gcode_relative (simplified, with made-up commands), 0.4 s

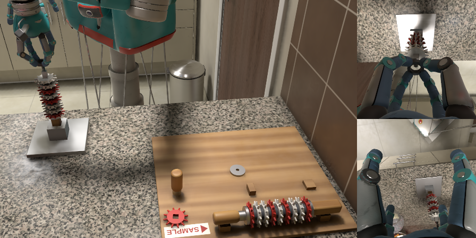R 350 60 1178, 0 0 -100, 0 100 0, 126, tips 0 -73 123, 72 0 123, 0 72 123, -72 0 123. L 452 273 1141, -2 -1 -100, 100 9 -2, 21, tips 0 16 122, 18 0 123, 0 -18 123, -16 0 123. Base. Camera 800 1115 1568, -57 -57 -59, -70 71 0

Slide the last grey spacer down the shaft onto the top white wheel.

T2 G91 G1 X-0.4 Y-1.4 Z-7.5 A0.0 B0.0 C0.0 S5.7
